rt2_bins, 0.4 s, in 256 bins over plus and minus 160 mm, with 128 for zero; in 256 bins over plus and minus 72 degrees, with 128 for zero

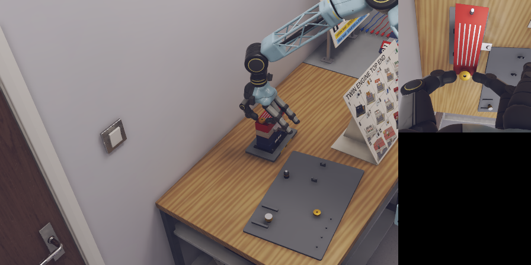R 794 19 160, 0 -1 -100, -98 -18 0, 32, tips 0 -29 158, 30 125 157, 0 26 160, -30 124 157. Camera -174 1180 1424, 58 -50 -65, -73 -66 -14

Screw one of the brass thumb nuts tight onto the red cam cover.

0 128 129 126 128 128 128 224 128 133 128 128 128 128 128 121 129 128 128 128
